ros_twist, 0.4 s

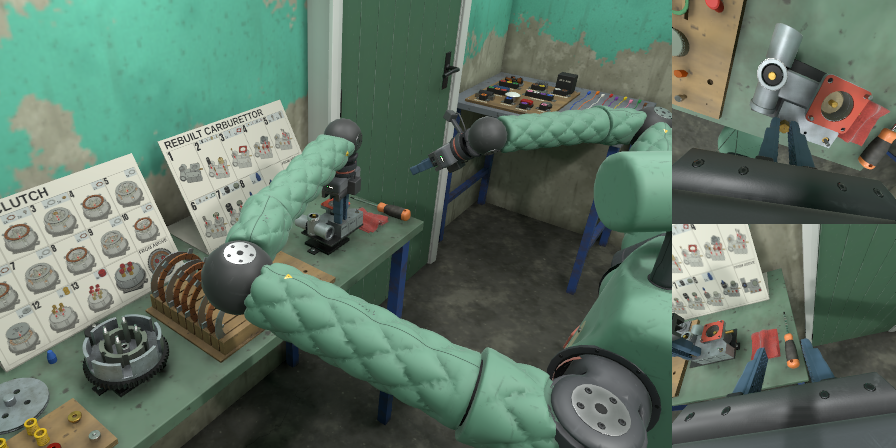R 666 -342 1016, 79 -1 -62, -1 -100 0, 48. L 750 -109 938, 0 0 -100, 16 -99 0, 13. Base. Camera 49 835 1626, 52 -68 -52, -79 -61 2

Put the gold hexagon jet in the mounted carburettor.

right_twist: {linear: {x: 0.000, y: 0.000, z: 0.000}, angular: {x: 0.00, y: 0.00, z: 0.00}}
right_gripper: {position: 0.048}
left_twist: {linear: {x: 0.001, y: 0.000, z: 0.000}, angular: {x: 0.00, y: 0.00, z: -2.01}}
left_gripper: {position: 0.000}
cmd_vel: {linear: {x: 0.000, y: 0.000}, angular: {z: 0.000}}
